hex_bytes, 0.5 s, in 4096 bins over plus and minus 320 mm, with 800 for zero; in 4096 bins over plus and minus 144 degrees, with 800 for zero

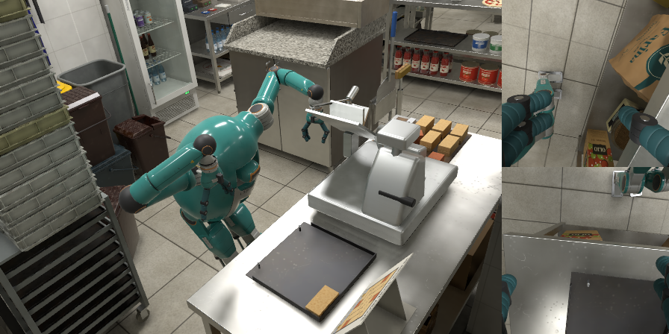R -226 929 1176, 0 100 0, 54 0 84, 126, tips 0 -75 146, 12 74 147, -12 74 147. L 184 1097 1814, -5 99 -9, 87 0 -50, 62, tips 0 40 145, 12 -39 146, -12 -39 146. Base. Camera 1190, -6 56 83, 99 12 0

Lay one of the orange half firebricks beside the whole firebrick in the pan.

80080080080080080000080080080080080080080080080080080080080080080081E8008008008008008008008008007F68B8800
